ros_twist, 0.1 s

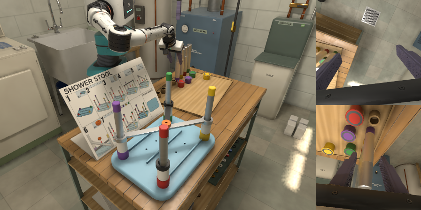R 438 -90 157, 18 54 -82, -95 31 0, 53. L 420 308 340, 0 0 -100, 0 100 0, 128. Base. Camera 504 -1269 618, -12 82 -55, 99 15 0

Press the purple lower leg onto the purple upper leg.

right_twist: {linear: {x: 0.021, y: 0.062, z: -0.073}, angular: {x: 0.00, y: 0.00, z: 0.00}}
right_gripper: {position: 0.053}
left_twist: {linear: {x: 0.000, y: 0.000, z: 0.000}, angular: {x: 0.00, y: 0.00, z: 0.00}}
left_gripper: {position: 0.128}
cmd_vel: {linear: {x: 0.000, y: 0.000}, angular: {z: 0.00}}
